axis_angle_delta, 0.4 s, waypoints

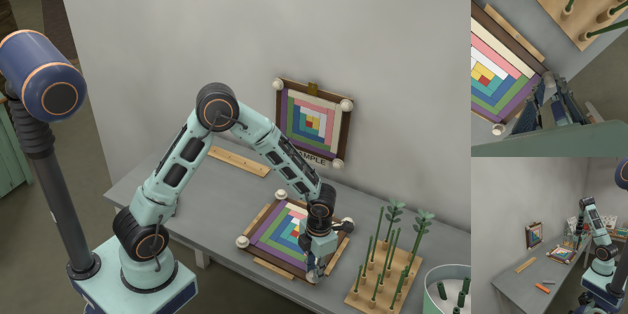R 374 -281 59, 1 0 -100, -36 -93 0, 25. Base. Camera -365 -722 1205, 54 53 -65, 68 -73 -3

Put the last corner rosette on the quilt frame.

position: 0.0 0.1 -0.2; rotation: 0.01 0.01 -1.00 55.0; gripper: 1.8
